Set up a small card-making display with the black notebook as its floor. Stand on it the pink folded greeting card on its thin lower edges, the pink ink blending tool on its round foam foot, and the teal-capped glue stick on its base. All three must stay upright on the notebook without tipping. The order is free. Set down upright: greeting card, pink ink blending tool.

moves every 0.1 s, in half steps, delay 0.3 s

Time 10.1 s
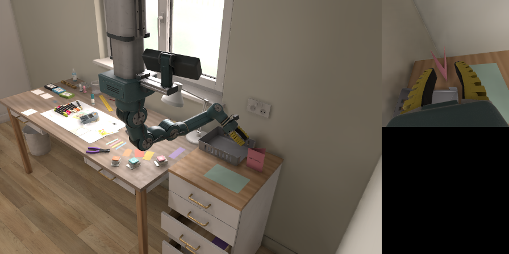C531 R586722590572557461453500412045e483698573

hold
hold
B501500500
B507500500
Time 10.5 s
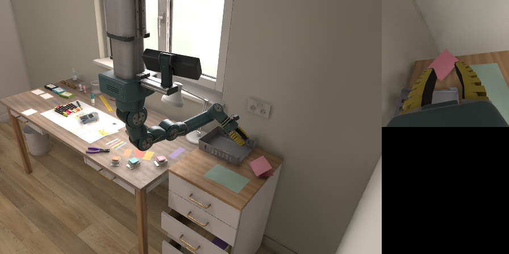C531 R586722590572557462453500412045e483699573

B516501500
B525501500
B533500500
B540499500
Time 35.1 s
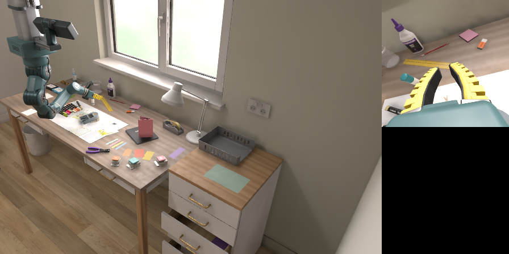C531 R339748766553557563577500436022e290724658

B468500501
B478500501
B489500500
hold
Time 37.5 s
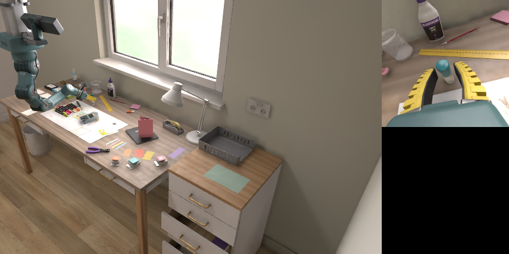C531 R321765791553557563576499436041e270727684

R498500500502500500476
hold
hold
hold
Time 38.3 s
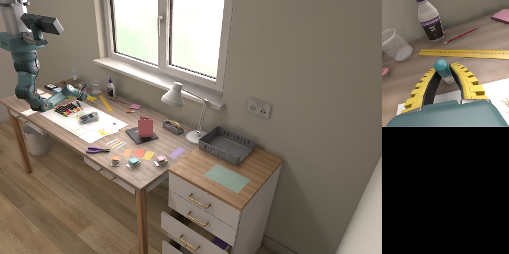C531 R321765792553556563577500436021e270728684

R500474500
R496454494500500500508
R488440486
R482446480498500500506
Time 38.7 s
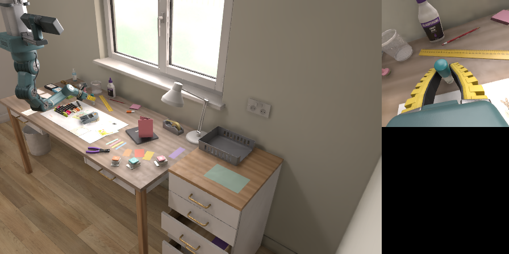C531 R321764791553556563577500436021e270728684

R484460482
R490476490
hold
R500498500
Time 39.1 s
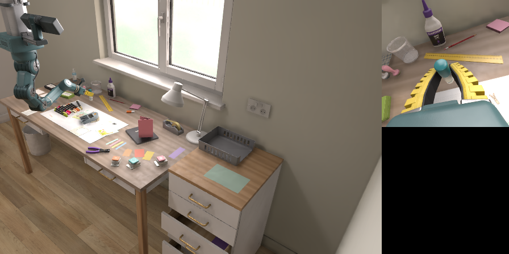C531 R319753788553557563577500436021e269725681

hold
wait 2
R514500488500504500500
R533498477500508500500
R553498461500514500500
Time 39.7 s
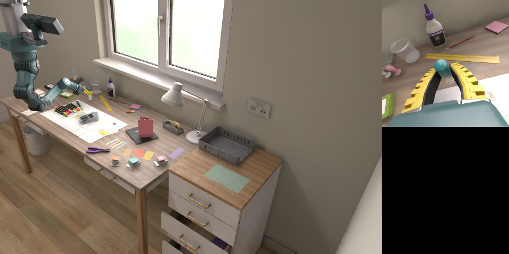C531 R318751787553557563577500436021e269725680

R569496449500518500500
R581496440500520500500
R587496436500522500500
R587496434500524500500
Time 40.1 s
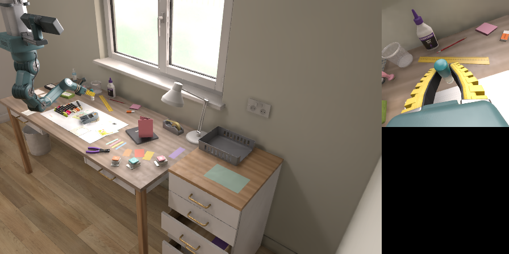C531 R326750781557557559572500430021e269725678

R587494434500524498500
R587496434500524498500
R587498434500524498500
R589498434500524500500
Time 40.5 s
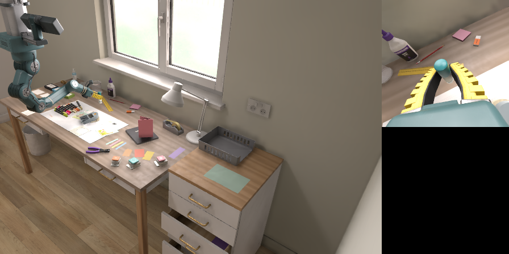C531 R345750768566557549560500420021e269724676

R589498434500524500500
R587500434498524500500
R587502432498524500500
R587500432500524498500
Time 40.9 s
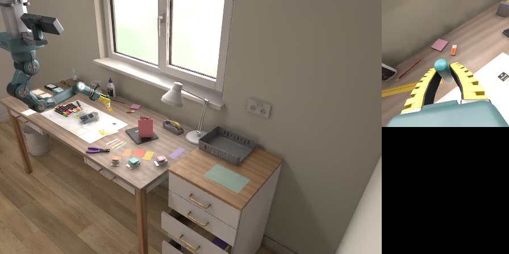C531 R364749753573557538546501411021e270724678

R587500434500524498500
R587502434500524500500
R587502434498524500500
R587502432498522500500
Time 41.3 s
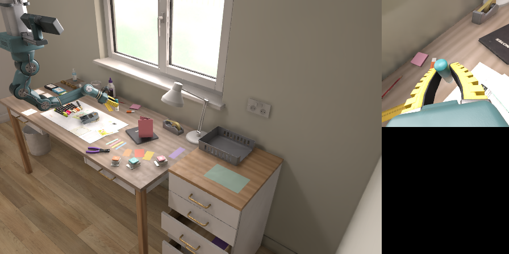C531 R383750739579556525530500405021e275724683

R587502432500522500500
R587502434500524498500
R587504434500524498500
R585506434500524500500
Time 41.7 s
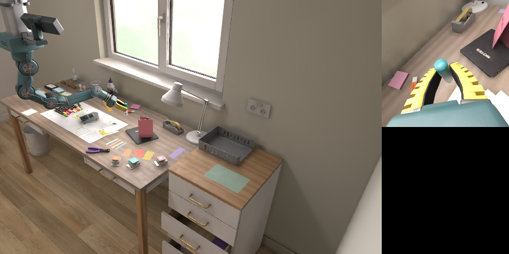C531 R401750725581557511514500401021e285723688

R585506434498524500500
R579518444498520500500
R569530453500516500500
R547538471500510500500
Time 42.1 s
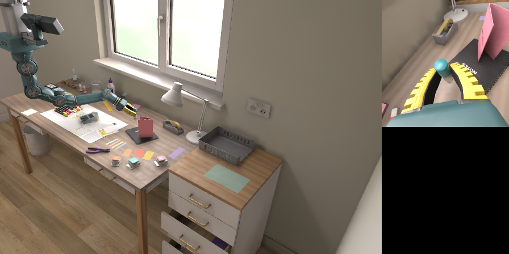C531 R420752710582557497496500400021e299720692

R526538489
R510534500
R502526502
R500514502
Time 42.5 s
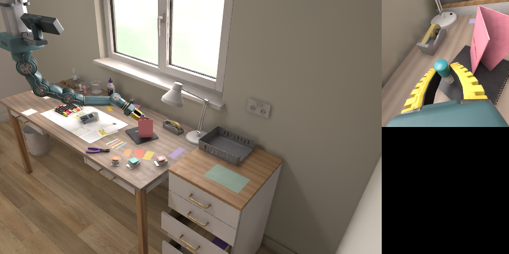C531 R433758701581557488486499401021e314715693

R500506502
hold
hold
R498506500500500500517
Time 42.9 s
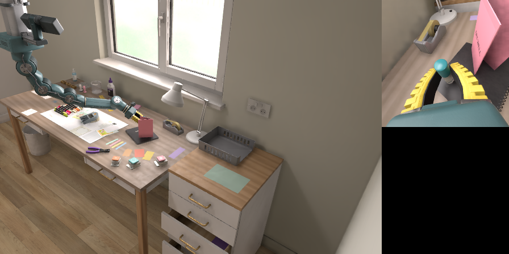C531 R434762701582556488486499401021e316715694

hold
hold
hold
hold
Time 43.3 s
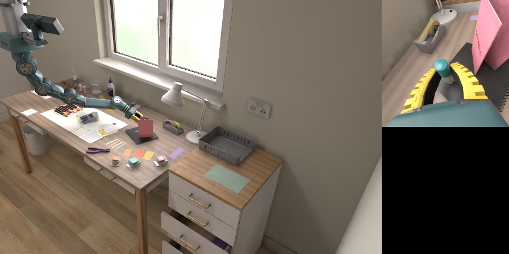C531 R434763701582557488486500401026e316715694

hold
R498498500
R486488502
R468478505
R448470513
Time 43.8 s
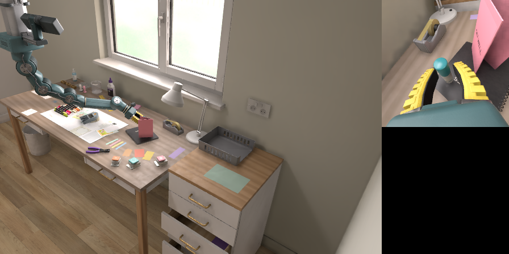C531 R434763702582556488486500401038e316715694

R434464521500498500500
R425468538500492500500
R421480556500486502500
R420490570500482502500
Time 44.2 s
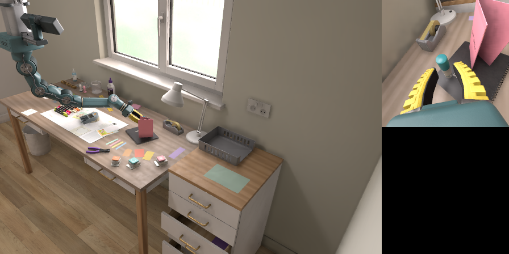C531 R427759703582556488486500401038e309718693

R422496576500478500500
R422498578500478500500
R422498580500478500500
R422498580500478500500
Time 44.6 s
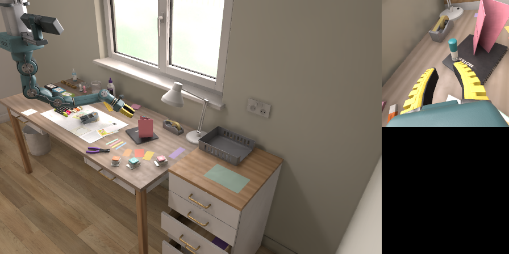C531 R411753713582557496495500400038e294722691

R422500580500478502500
R422500580500478502500
R422498580502476500500
R422500578502476500500
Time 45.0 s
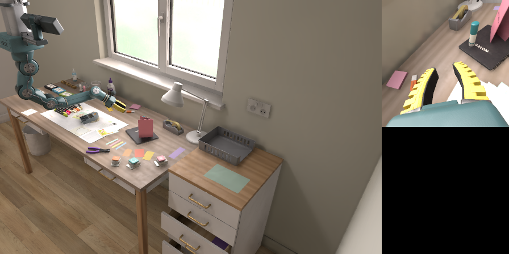C531 R394753730582557509511500401038e283724688

R422500580500478500500
R422500582500478500500
R420500580500476500500
R420502578500476500500
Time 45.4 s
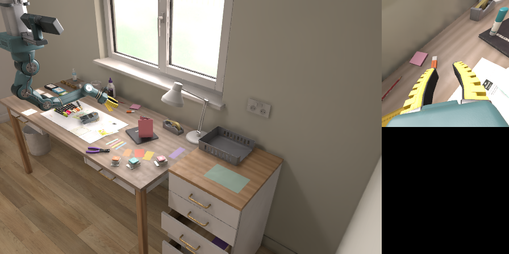C531 R377753746579557522527500404038e276725685

R422502580502478500500
R422500580502478502500
R420500578500476502500
R420502578500476500500
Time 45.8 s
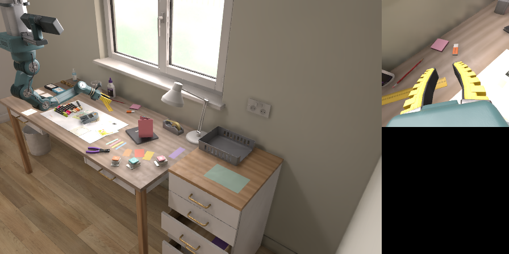C531 R360752763575557535543499410038e273725684

R420504578500478500500
R422502580502478500500
R422502578502478500500
R422502576500476500500
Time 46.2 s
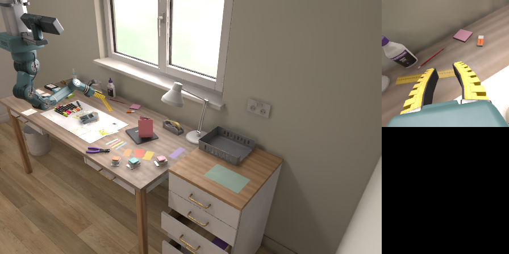C531 R343752780568557546557499418038e272725687

R420502578500476500500
R420504578502478500500
R420504578502478500500
R422502576502478500500
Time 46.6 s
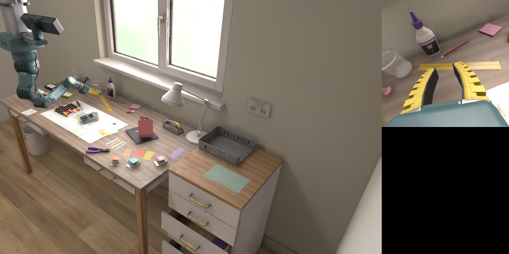C531 R326753796560556557569499428038e271725693

R422502576502476500500
R420504576500476500500
R422504576500478500500
R428502572502480500500
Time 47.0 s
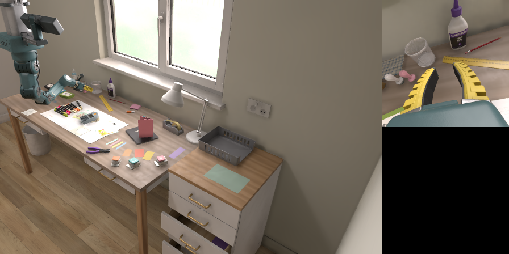C531 R309753813551555566579500439038e269723702

R437502563502482502500
R451502547500486502500
R469502531500490500500
R486502514
